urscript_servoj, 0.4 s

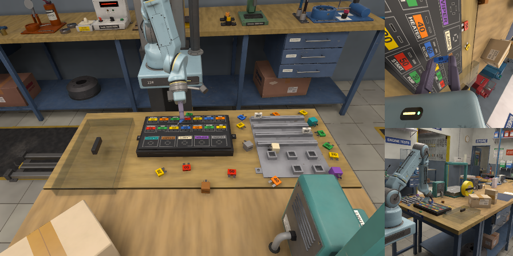R joints -4 37 16 130 36 -37 79, 561 127 956, 67 8 -74, 73 5 68, 26. Torso joints 584. Base. Camera 1229 185 1485, -75 -3 -66, 1 100 -5
servoj([-0.0745, 0.6462, 0.2717, 2.2610, 0.6333, -0.6423, 1.3810])
rq_move(162)
set_torso([0.584])
set_base([0.000, 0.000, 0.0000])

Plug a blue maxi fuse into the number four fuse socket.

servoj([-0.2007, 0.7134, 0.1893, 2.3219, 0.7597, -1.0352, 1.4337])
rq_move(197)
